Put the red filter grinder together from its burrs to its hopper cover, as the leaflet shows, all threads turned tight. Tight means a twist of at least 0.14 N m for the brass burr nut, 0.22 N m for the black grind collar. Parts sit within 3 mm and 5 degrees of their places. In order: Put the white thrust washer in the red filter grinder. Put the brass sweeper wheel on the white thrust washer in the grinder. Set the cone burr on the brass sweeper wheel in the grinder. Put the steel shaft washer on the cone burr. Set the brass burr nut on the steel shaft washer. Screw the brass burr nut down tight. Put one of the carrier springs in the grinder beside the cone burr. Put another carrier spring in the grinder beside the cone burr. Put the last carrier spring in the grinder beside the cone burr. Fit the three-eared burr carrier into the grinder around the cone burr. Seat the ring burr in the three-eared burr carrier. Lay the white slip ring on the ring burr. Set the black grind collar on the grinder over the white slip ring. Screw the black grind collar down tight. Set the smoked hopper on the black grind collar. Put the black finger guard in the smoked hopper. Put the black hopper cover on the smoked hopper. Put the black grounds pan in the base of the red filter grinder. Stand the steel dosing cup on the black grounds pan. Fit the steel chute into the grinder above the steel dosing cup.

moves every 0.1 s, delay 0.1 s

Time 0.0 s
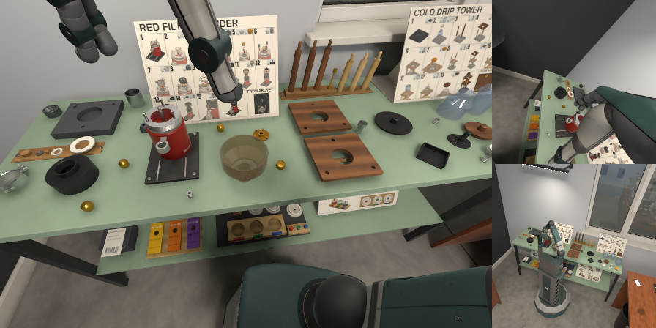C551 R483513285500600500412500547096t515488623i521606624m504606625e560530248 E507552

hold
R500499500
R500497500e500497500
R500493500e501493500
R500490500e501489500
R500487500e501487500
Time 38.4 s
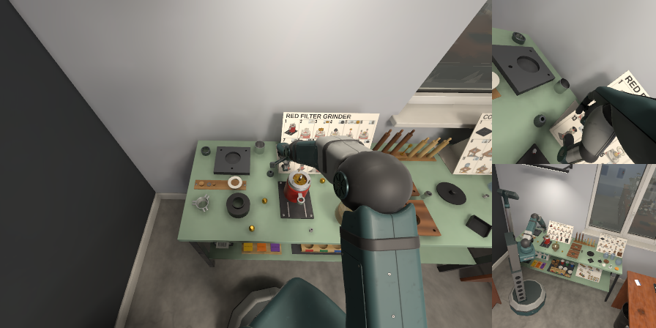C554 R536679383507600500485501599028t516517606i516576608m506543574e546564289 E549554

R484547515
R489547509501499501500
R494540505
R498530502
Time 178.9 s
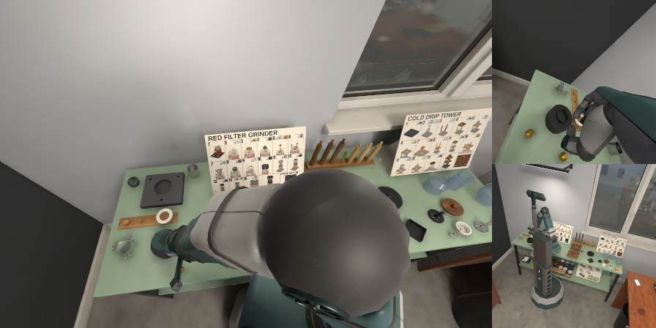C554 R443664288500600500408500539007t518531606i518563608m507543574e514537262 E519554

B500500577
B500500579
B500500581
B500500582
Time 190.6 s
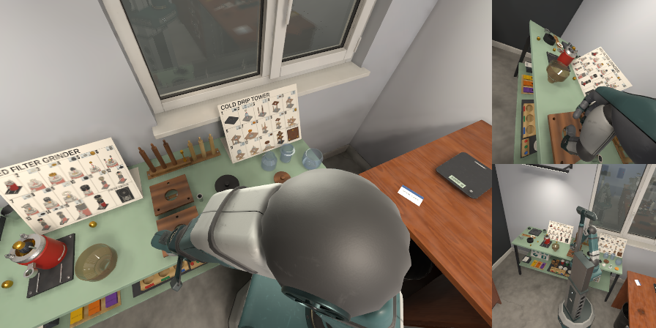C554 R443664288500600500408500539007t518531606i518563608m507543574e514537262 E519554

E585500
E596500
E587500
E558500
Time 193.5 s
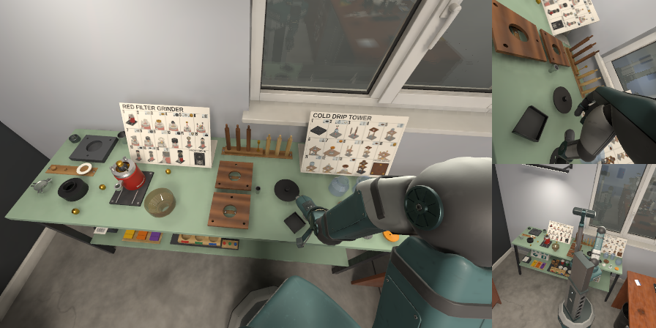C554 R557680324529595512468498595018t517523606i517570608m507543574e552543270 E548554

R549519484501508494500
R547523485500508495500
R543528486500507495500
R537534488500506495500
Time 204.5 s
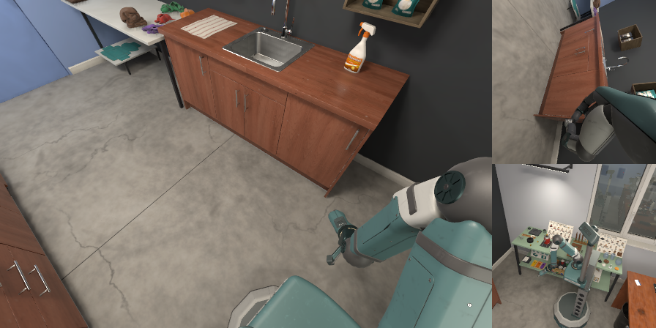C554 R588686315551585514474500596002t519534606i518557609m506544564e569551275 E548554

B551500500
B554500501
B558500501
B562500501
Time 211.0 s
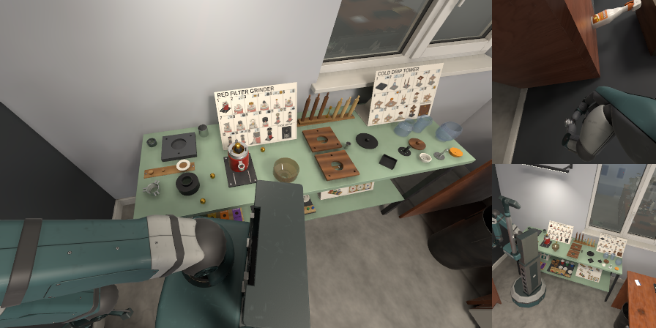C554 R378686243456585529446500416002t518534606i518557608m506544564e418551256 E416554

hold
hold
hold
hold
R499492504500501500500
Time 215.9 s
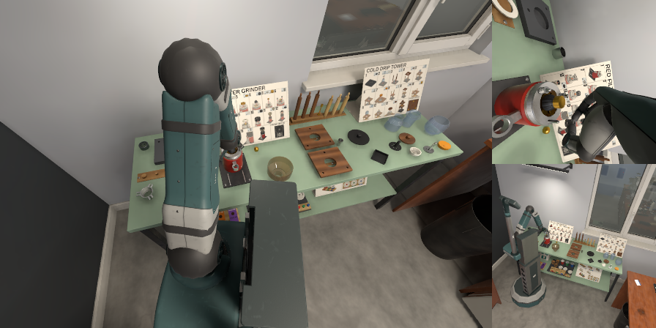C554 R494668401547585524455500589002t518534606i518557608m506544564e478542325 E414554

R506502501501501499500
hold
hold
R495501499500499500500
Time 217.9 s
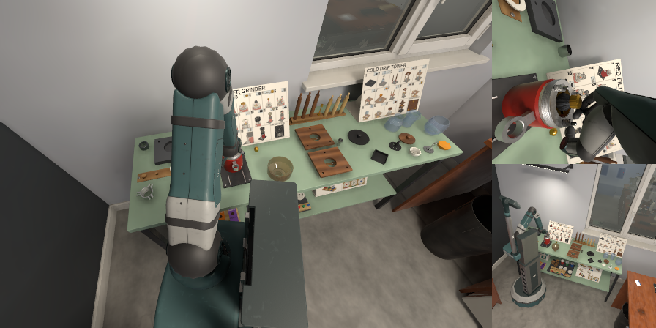C554 R493677402548584525454500589010t518529607i518562608m506544564e480549333 E414554

Rm500499507
Rm500500505
Rm500500503
R500498500m500500502
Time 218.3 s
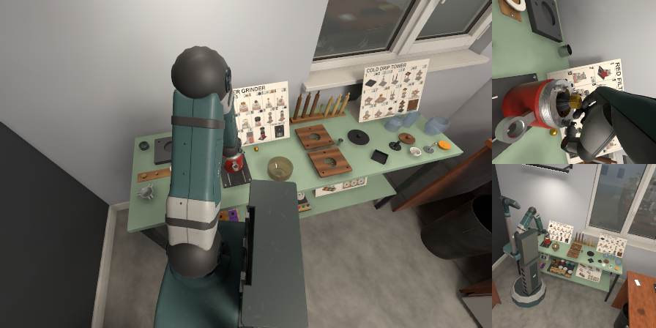C554 R493677402548584525454500589008t517531606i518563608m507543572e480549333 E414554

R500489500
R500478500
R500474500
R500477500
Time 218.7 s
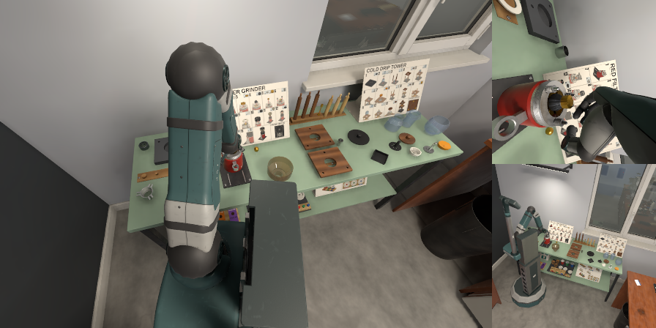C554 R492671402548584525454500589007t517531606i518563608m507543574e479545329 E414554

R500486500
hold
hold
hold
Rt501499502i500501502
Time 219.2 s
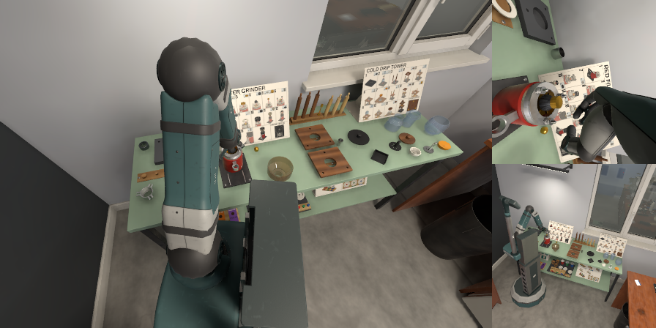C554 R492666402548584525454500589007t517531606i518563608m507543574e478542324 E414554

Rt501493509i498509510
Rt501479517i497525517
Rt499465516i498534514
Rt498466508i500529505
Rt498477500
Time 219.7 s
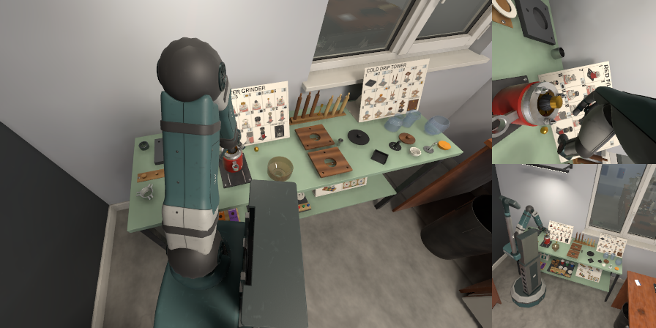C554 R492666402548584525454500589039t518512623i514588626m507543574e478542324 E414554

Rt498489498i501507498
hold
hold
hold
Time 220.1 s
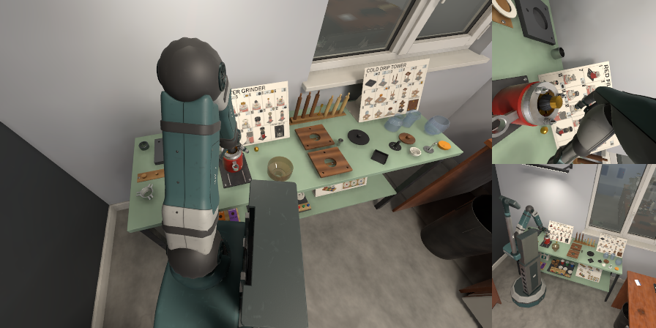C554 R492666402548584525454500589070t515488623i516603625m507543574e478542324 E414554

R499498500
R495488498499500501500
R488478495499499502500
R473478488499498504500
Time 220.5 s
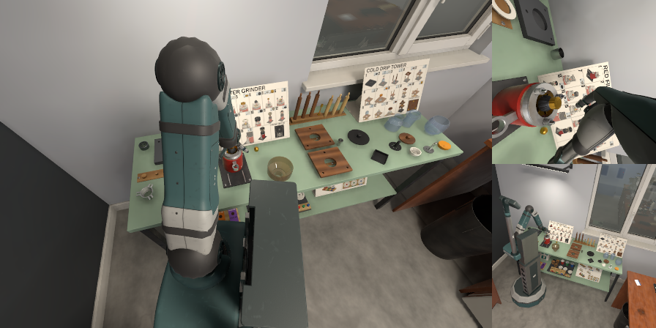C554 R492664401547585525453500588072t515488623i516605624m507543574e478540322 E414554

R459484483499498507500t500508501i500496501
R451493481498497508500
R449501481497496508500t500506501i500496501
R448506480497496508500t500503501i500495501
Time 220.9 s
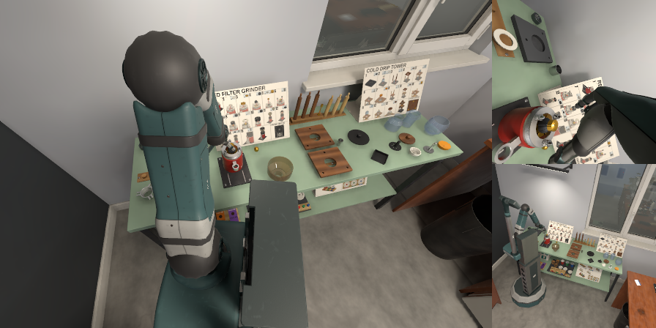C554 R476657395539589525450497587064t515494624i516602625m507543574e472535312 E414554

R447509480496496508500t499500500i500497500
R447511480496495508500
R447513480496495508500i499500500
R447515480496495508500
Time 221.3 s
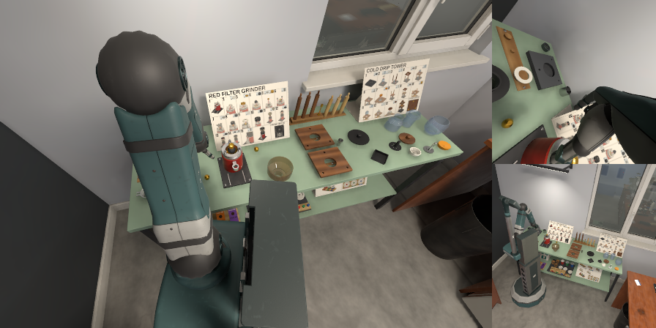C554 R454661386527594522445496583060t515496624i516598625m507543574e466534310 E414554

R447515480495495507500t501500500
R447516480495495507500
R447517480495495506500
R447518480495495506500
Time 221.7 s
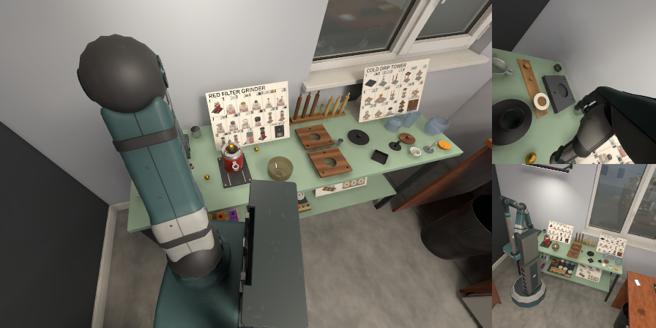C554 R435666379517597518440496580060t515495624i515598625m507543574e458537313 E414554

R447519480495495506500
R448521480494495505500
R449523480494496505500
R450526480494496505500
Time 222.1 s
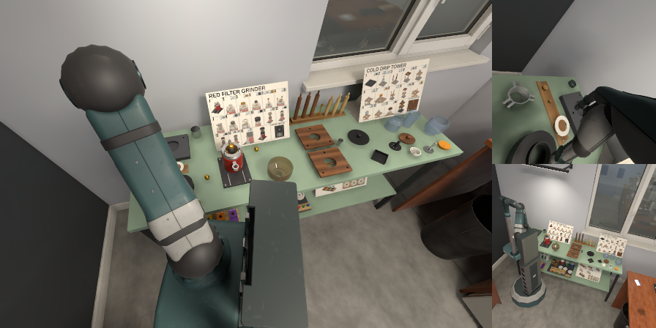C554 R411675370507599511434497575060t515495624i515598625m507543574e447542318 E414554

R452528481494497504500
R457533483495497504500
R463536485496498503500
R475534489497499502500
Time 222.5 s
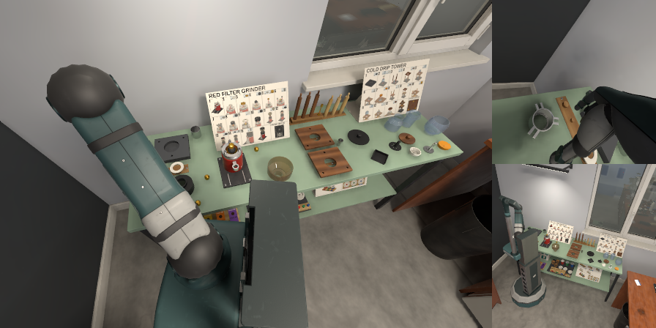C554 R392687362502600502431499572060t515495624i515598625m507543574e433551322 E414554

R486528493
R494516496
R497506499500500501500
R499501499
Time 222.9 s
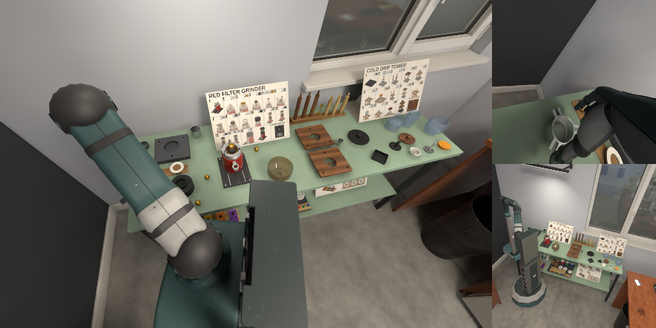C554 R385699359500600499430500571060t515495624i515598625m507543574e424561326 E414554

hold
R500501500t500504500i501496500
R502506500t500505501i501496501
R504512500501499499500t500503500i500497500
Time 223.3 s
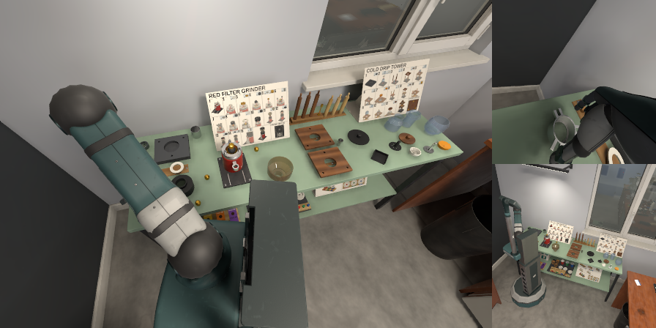C554 R385699359499600499430500571059t515496624i515597626m507543574e424562326 E414554

R503514499t500505500i500497500
R501513499500500500500t500500499i500500499
R500508500t500504500i500497500
Rt500498500i500502500
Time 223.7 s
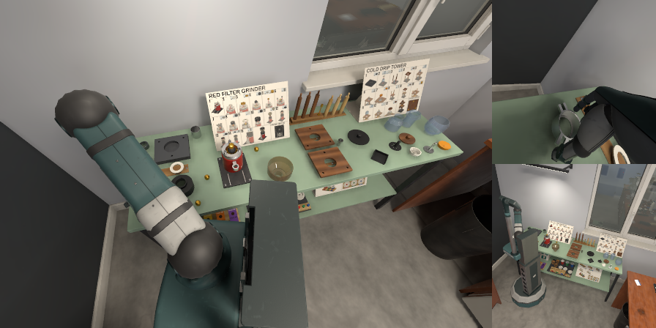C554 R386705359500600500429500571051t516502624i515593626m507543574e422566328 E414554

Ri500501500
Rt500505500i500496500
Rt500505500i500496500
Ri500496500
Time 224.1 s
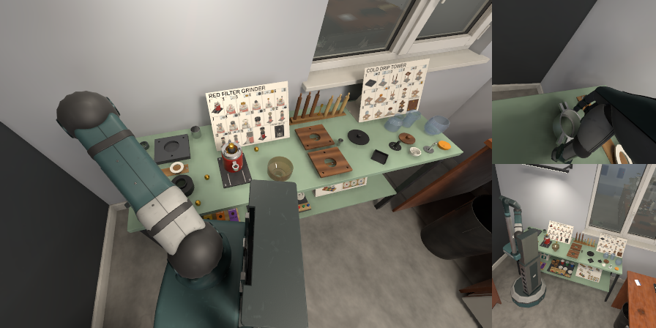C554 R386705359500600500429500571049t516503625i515591626m507543574e421567329 E414554

Rt500504500i500496500
Rt500501500
Rt500503500i500498500
Rt500508500i500493500m500500498
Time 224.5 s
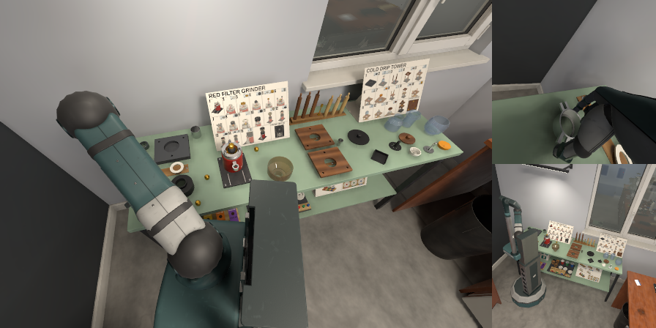C554 R386705359500600500429500571046t516505624i515589626m507543574e421567328 E414554

Rt500514500i500488500m500500497
Rm500500497
Rt501515500i501486500m500500497
Rm500500497
Rt500514499m500500497
Rm500500497
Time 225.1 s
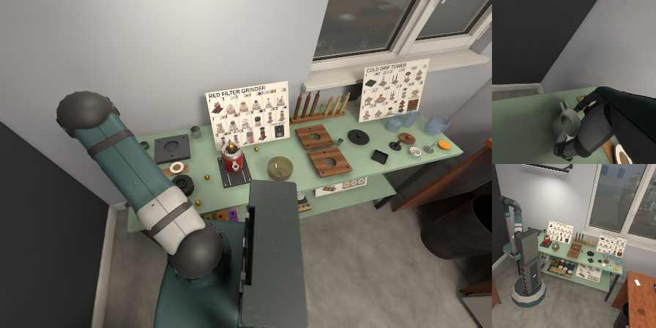C554 R386705359500600500429500571043t516507625i515588625m507543569e421567328 E414554

hold
R500500500498503502500m500500497
R500500500497507504500
R501500501495510506500
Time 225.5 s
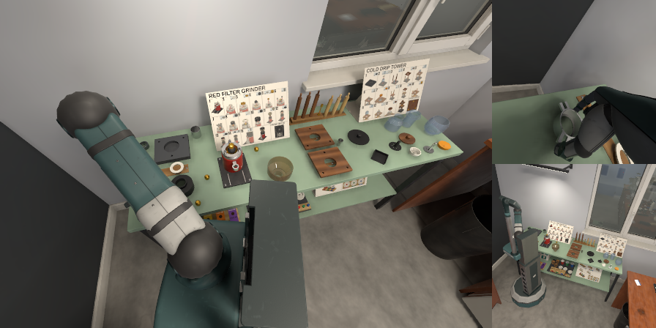C554 R385705359498600498432500573043t515508624i515588625m507543566e421567329 E414554

R501500501494512507500m500501498
R501500500494513508500
R502500500495514508500
R502500500495514509500
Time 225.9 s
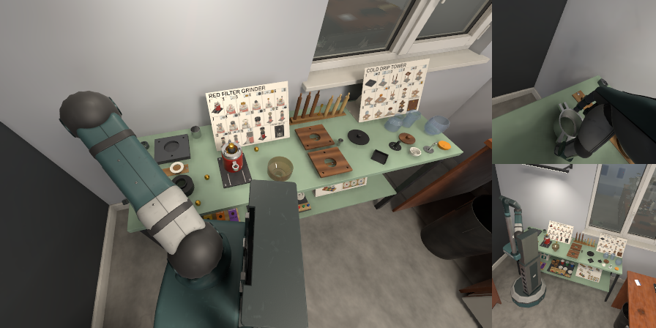C554 R385705359487599492447500585044t515508624i515588625m507544563e422567329 E414554

R501501500495513509500
R501501500496513510500
R502501500496513510500
R502501499496512510500
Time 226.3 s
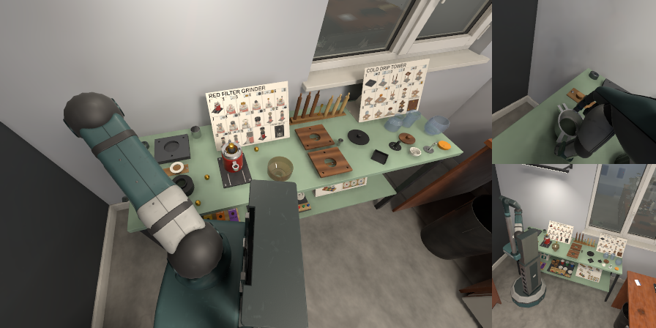C554 R385705359471595489465500594044t515508624i515588625m507544563e422569331 E414554

R502501499497511510500t502513500m500501499
R501501500498509509500
R501501500499506507500t501510500i500489500
R500501499499503504500t500504500i500497500m500499500
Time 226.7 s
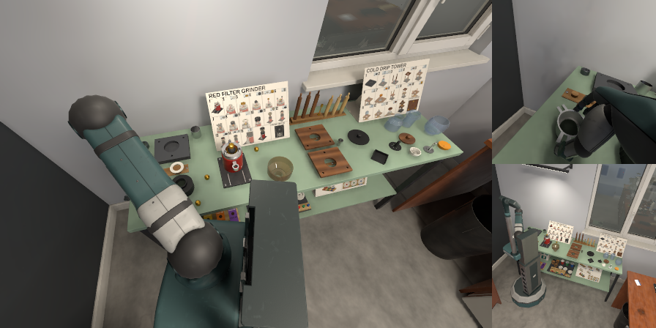C554 R385705359456589491479500598044t515507625i515588626m507545563e421572332 E414554

R500500499t499499500i500501500m500499501
Rt499497500i500503500
R500500501500500500500t499495500i500505500
Rt500493500i500506500m500499505
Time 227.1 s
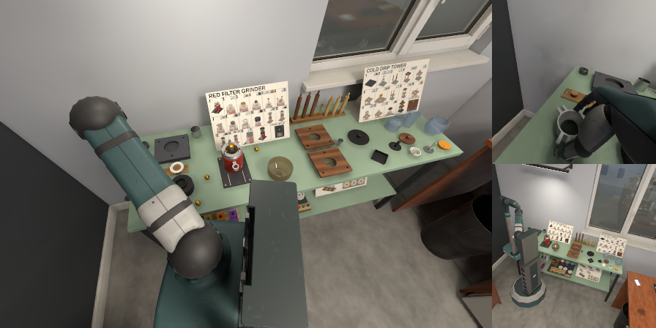C554 R385706359454588491481500598047t515505625i515591625m507544563e421573333 E414554

R500500500i500503500m500500506
Rm500500506
R500498500t500499500m500500506
R500492500m500500505
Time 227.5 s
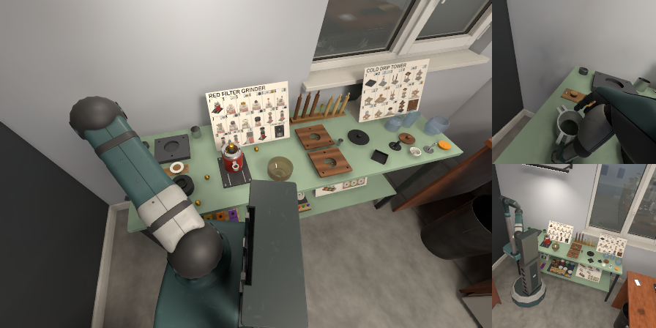C554 R385706359454588491481500598055t515499625i515595625m507544569e421573333 E414554

R500487500
R500490499
R500496500
hold
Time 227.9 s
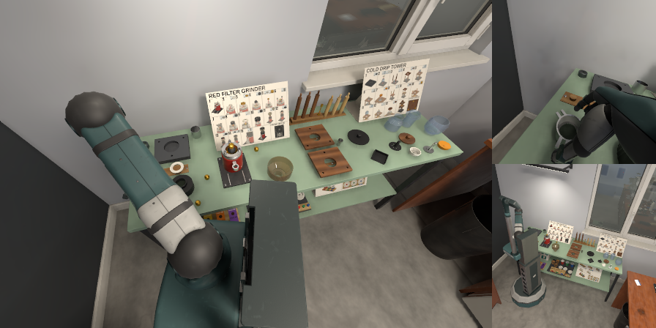C554 R385702359454588491481500598055t515499625i515595625m507544574e422569331 E414554

hold
R499500500502497498500
R498499500504493495500
R498499501506490493500
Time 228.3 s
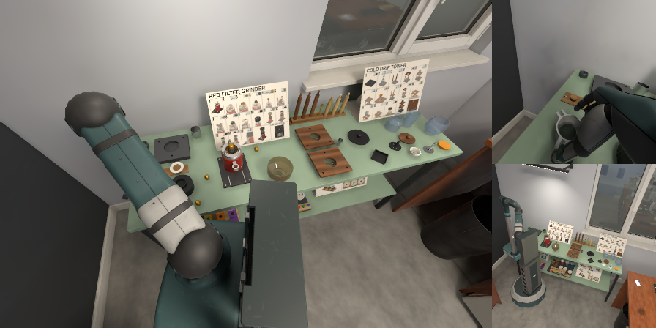C554 R385702359456590491478499598055t515499625i515595625m507544574e422569331 E414554

R497499502507489492500
R497499501507488491500
R497499501507487490500
R497499501507487491500
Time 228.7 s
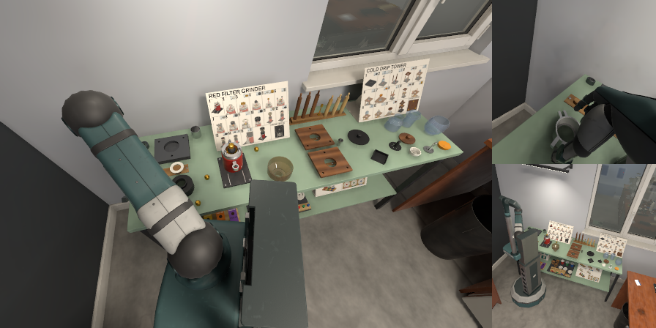C554 R385701359469595494461493592055t515499625i515595625m507544574e422567330 E414554

R497499500507487491500
R497500500507487491500
R497500500507487491500
R497500500507487491500
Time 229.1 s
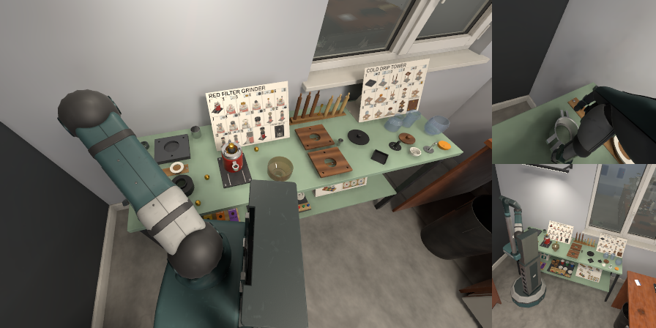C554 R384702360484599500442490581055t515499625i515595625m507544574e422566329 E414554

R497499500507487491500
R497500500507487492500
R498500500507487492500
R498500500507486491500
